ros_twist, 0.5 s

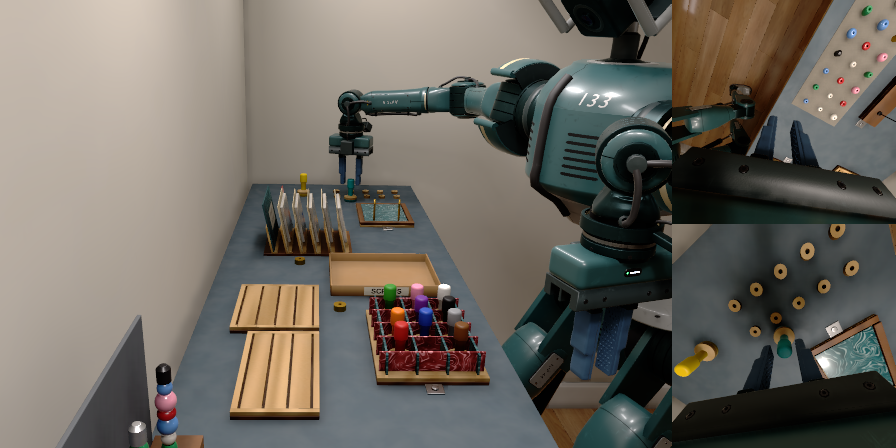R 216 -723 60, -2 0 -100, -81 58 1, 32. L 331 363 152, 1 0 -100, 100 1 1, 20. Base. Camera 738 783 466, -29 -90 -32, -95 30 2

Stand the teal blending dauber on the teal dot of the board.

right_twist: {linear: {x: 0.000, y: -0.001, z: -0.009}, angular: {x: 0.00, y: 0.00, z: 0.02}}
right_gripper: {position: 0.014}
left_twist: {linear: {x: 0.000, y: 0.000, z: 0.000}, angular: {x: 0.00, y: 0.00, z: 0.00}}
left_gripper: {position: 0.020}
cmd_vel: {linear: {x: 0.000, y: 0.000}, angular: {z: 0.000}}
